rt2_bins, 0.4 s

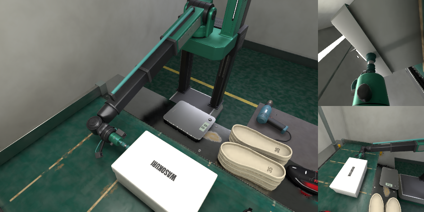R 912 200 883, 0 100 0, -32 0 -95, 0. Camera 1179 543 1547, -56 -42 -71, -60 80 0

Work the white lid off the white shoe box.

0 128 128 128 128 128 128 0
